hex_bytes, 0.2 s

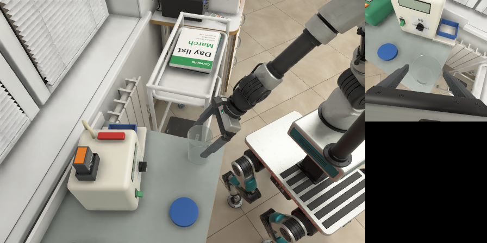R 57 811 512, -53 85 -9, -16 0 99, 116. Camera 1808, -1 81 59, 100 1 0

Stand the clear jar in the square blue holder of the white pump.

7FF7FF819800800800180
